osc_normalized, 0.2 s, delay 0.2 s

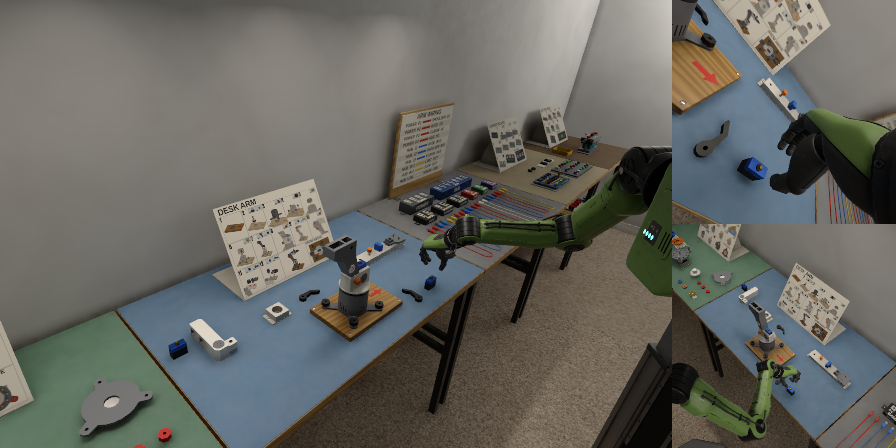R 409 -483 100, -18 -25 -95, 77 -64 2, 38, tips 15 20 124, 24 73 125, 6 73 125, -10 40 66. Base. Camera 650 697 826, 7 -88 -46, -99 -11 6

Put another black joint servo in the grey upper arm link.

[-0.005, -0.003, -0.145, 0.029, -0.020, 0.026, 0.21, 0.000, 0.000, 0.000, 0.000, 0.000, 0.000, 0.000, 0.000, 0.000, 0.000, 0.000, 0.000, 0.000, 0.000, 0.000]
